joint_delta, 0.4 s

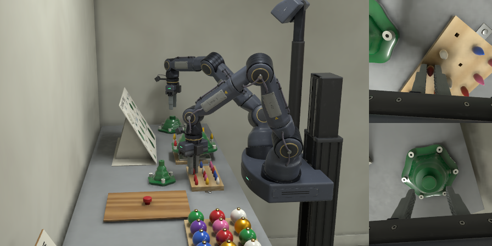R joints 1 41 -68 59 27 84 -36, 459 -550 983, 0 0 -100, -34 -94 0, 54. L joints -8 25 3 109 -26 53 -32, 424 172 885, 0 0 -100, -87 -50 0, 12. Torso joints 452. Base. Camera 605 1850 1524, -8 -96 -26, -100 9 0

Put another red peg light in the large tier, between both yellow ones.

L497490503495505515498495 B500500500
